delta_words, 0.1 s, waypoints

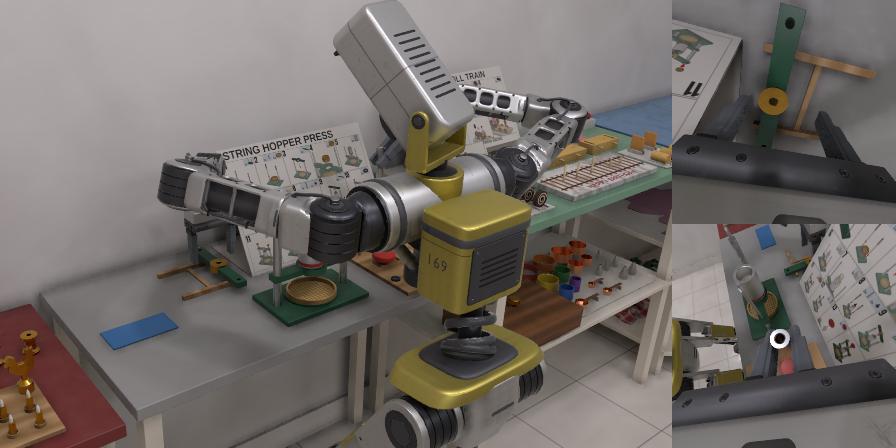R 114 590 1633, -65 67 -36, -49 -1 87, 16. L -258 795 1553, 0 100 0, -79 0 -62, 83. Base. Camera 854, 1 42 91, 100 -3 0

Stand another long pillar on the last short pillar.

R left 33 up 43 near 47 ccw 17 close 16 L right 0 ccw 1 B500500500
